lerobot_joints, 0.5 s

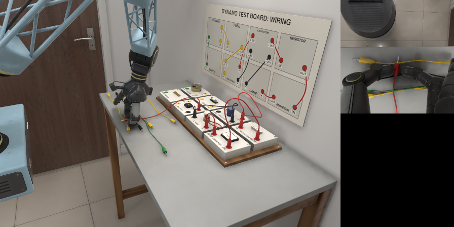R joints 19 45 51 119 149 -45 147, 518 232 7, -25 11 -96, 12 99 8, 16, tips 0 -21 158, 30 125 157, 0 19 160, -30 127 155. Torso joints 478. Camera 241 -652 503, 42 79 -46, 89 -46 0
{"j1.pos": 18.9, "j2.pos": 44.9, "j3.pos": 50.6, "j4.pos": 118.6, "j5.pos": 149.3, "j6.pos": -45.4, "j7.pos": 146.6, "grip.pos": 11, "thumb_x.pos": 0.0, "thumb_y.pos": -20.7, "thumb_z.pos": 158.0, "index_x.pos": 30.3, "index_y.pos": 124.6, "index_z.pos": 157.1, "middle_x.pos": 0.0, "middle_y.pos": 19.0, "middle_z.pos": 160.1, "ring_x.pos": -30.3, "ring_y.pos": 126.8, "ring_z.pos": 154.8, "t1.pos": 478.4}

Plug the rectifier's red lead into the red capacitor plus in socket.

{"j1.pos": 18.6, "j2.pos": 44.7, "j3.pos": 50.6, "j4.pos": 118.3, "j5.pos": 149.5, "j6.pos": -46.2, "j7.pos": 146.9, "grip.pos": 1, "thumb_x.pos": 0.0, "thumb_y.pos": -14.5, "thumb_z.pos": 157.9, "index_x.pos": 30.3, "index_y.pos": 124.5, "index_z.pos": 157.5, "middle_x.pos": 0.0, "middle_y.pos": 9.7, "middle_z.pos": 160.2, "ring_x.pos": -30.3, "ring_y.pos": 124.3, "ring_z.pos": 157.4, "t1.pos": 478.4}
